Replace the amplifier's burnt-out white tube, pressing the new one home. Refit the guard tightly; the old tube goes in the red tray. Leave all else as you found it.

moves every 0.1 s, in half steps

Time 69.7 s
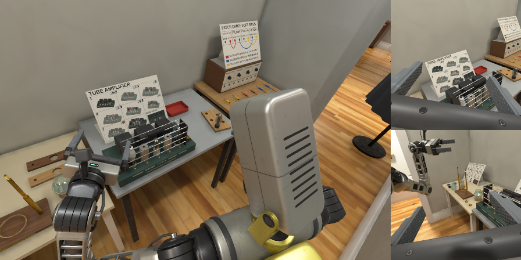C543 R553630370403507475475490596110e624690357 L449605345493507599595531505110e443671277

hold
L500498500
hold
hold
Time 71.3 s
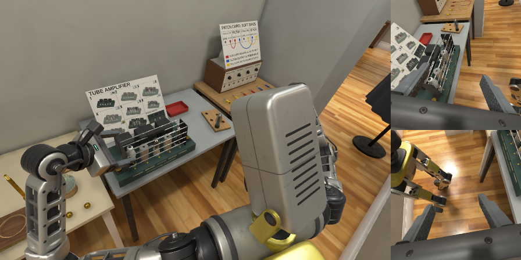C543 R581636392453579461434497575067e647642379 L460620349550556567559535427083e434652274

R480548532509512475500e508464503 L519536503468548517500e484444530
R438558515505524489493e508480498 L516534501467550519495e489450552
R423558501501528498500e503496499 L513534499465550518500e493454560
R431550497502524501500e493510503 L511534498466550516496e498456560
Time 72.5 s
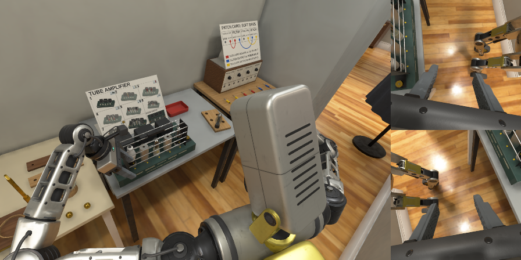C543 R565651395453584473451500587060e647639380 L461647347550584520538499407060e430629272

L485536493500464500500
L493518496502480501500
L498506499
hold
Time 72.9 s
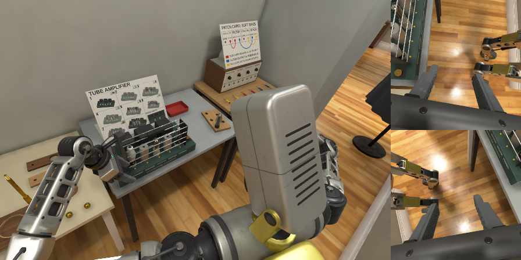C543 R565651395453584473451500587060e647639380 L460651347547584527549500413060e431628264

hold
hold
B505500496
B517500486
B533499474
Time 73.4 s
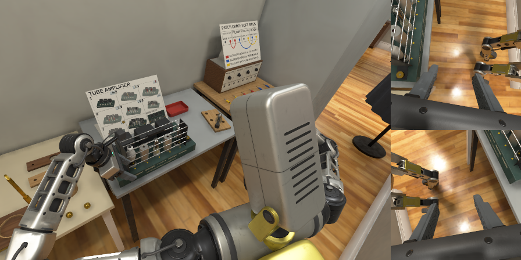C543 R566650397452584475452499588060e648639381 L460650351547584526548501412060e430628269

L499502506498500499500 B546498463
B552498458
R502500501 B552498457
B547499462
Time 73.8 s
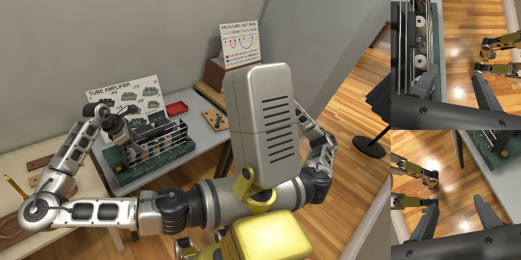C543 R574651417450584480463500593060e652639390 L462651384551584520537500407060e423628306

B536499471
B520499483
R499498497 B509500497
L500498494 B512500509
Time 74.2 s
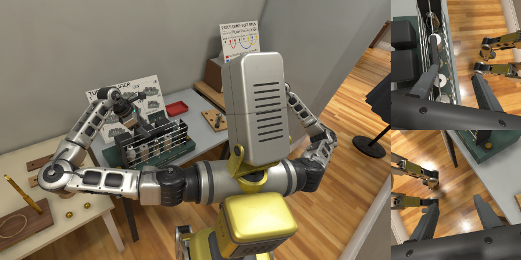C543 R578651427448584483469500595060e655639395 L465650400551584517531500405060e421628325

R496500499500500500500 B527500518
B542501525
B552502530
B556502532
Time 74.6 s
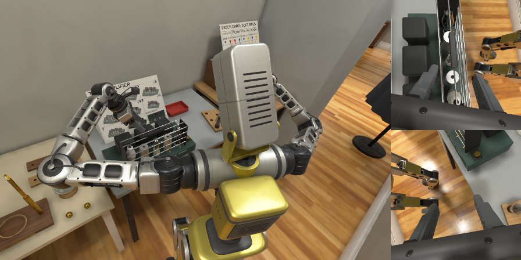C543 R567651444450584480462500593060e646639418 L456650409550584521538500408060e417628331

L498500499 B553501531
B545501526
B532501519
B516500510
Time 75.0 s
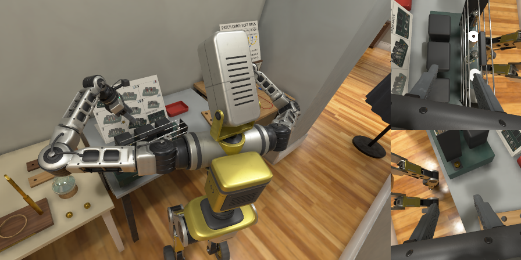C543 R552651465452584475455500589060e633639445 L445651421548584524545500411060e413628339

B504500507
B499500516
B498500533
B499500548
